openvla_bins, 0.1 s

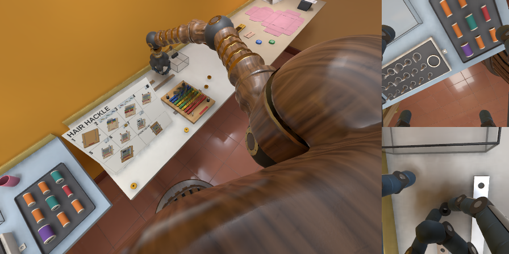R -205 -402 1053, -2 24 97, 5 97 -24, 29, tips 0 -75 179, 15 4 180, 0 -26 114, -19 -4 180. L -726 295 326, 0 48 88, 44 -79 43, 195, tips 0 110 179, 110 0 179, 0 -110 179, -110 0 179. Base. Camera 766, 0 -48 -88

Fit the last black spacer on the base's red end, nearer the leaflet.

128 125 122 128 128 128 39 128 128 128 128 128 128 128 128 128 128 128 128 128 128 128 128 128 128 255 128 128 128 128 128 128 128 128 128 128 128 128 128 128 128
